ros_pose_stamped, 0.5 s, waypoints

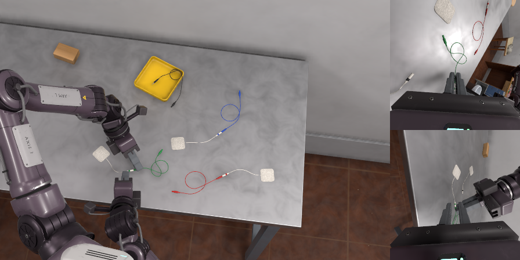R 321 292 55, 52 61 -60, 40 44 80, 16. L 375 307 34, -4 -63 -77, -17 -76 63, 4. Camera 62 -177 1634, 29 26 -92, 74 -67 4
right_pose: {position: {x: 0.3210, y: 0.2916, z: 0.0549}, orientation: {x: 0.317, y: 0.836, z: 0.421, w: 0.154}}
right_gripper: {position: 0.0158}
left_pose: {position: {x: 0.3755, y: 0.3068, z: 0.0339}, orientation: {x: 0.938, y: -0.087, z: 0.008, w: 0.336}}
left_gripper: {position: 0.0036}

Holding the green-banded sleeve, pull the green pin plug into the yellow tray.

right_pose: {position: {x: 0.3290, y: 0.3033, z: 0.0429}, orientation: {x: 0.317, y: 0.836, z: 0.421, w: 0.154}}
left_pose: {position: {x: 0.3755, y: 0.3068, z: 0.0339}, orientation: {x: 0.938, y: -0.088, z: 0.010, w: 0.335}}
left_gripper: {position: 0.0001}
